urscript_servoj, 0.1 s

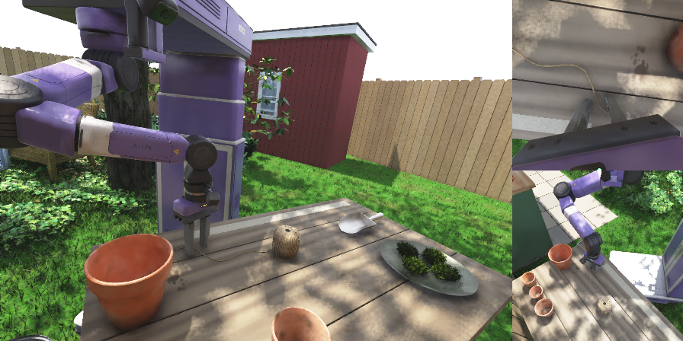R joints -13 77 -108 116 70 -80 67, 462 383 17, 0 0 -100, 91 -41 0, 36. Torso joints 411. Camera 964 645 415, -93 -22 -30, -26 96 9
servoj([-0.2206, 1.3369, -1.8917, 2.0300, 1.2167, -1.3955, 1.1662])
rq_move(172)
set_torso([0.411])

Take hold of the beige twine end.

servoj([-0.2234, 1.3350, -1.9023, 2.0212, 1.2103, -1.3845, 1.1648])
